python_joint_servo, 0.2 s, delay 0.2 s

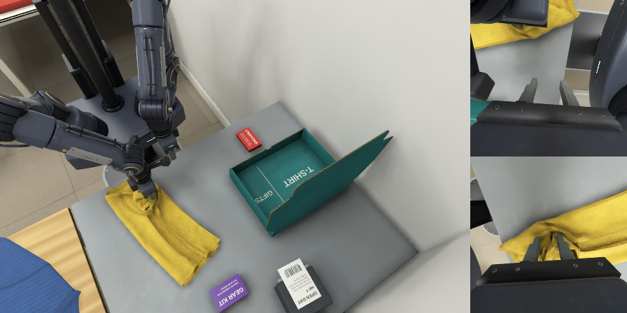R joints -16 45 15 113 -45 43 -24, 377 -30 38, 0 0 -100, 100 0 0, 34. L joints -55 24 -30 128 -9 40 -56, 311 89 112, 0 0 -100, -100 0 0, 46. Torso joints 445. Base. Camera 887 -8 985, -43 27 -86, 53 85 0
right.servo_j([-0.274, 0.788, 0.265, 1.971, -0.782, 0.743, -0.415])
right.gripper.move(0.034)
left.servo_j([-0.955, 0.424, -0.528, 2.230, -0.165, 0.698, -0.985])
left.gripper.move(0.046)
torso.move(0.445)
base.move(0.000, 0.000, 0.000)

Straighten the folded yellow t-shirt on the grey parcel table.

right.servo_j([-0.262, 0.723, 0.303, 1.969, -0.732, 0.807, -0.456])
